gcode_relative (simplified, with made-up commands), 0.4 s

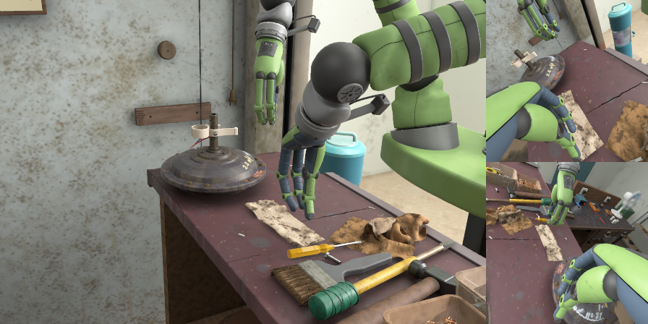R 582 -119 130, -7 -6 -100, 71 70 -10, 18, tips 15 25 146, 23 58 144, 7 58 144. L 677 160 65, 0 9 -100, 4 100 9, 21, tips 14 -23 146, 23 -59 144, 6 -59 144. Camera 1099 759 430, -43 -82 -37, -89 45 2

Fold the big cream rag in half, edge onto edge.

T1 G91 G1 X34.4 Y76.4 Z-35.5 A-1.8 B1.5 C-0.5 S18.3
T2 G91 G1 X0.0 Y-0.2 Z0.0 A0.0 B0.0 C0.0 S20.8
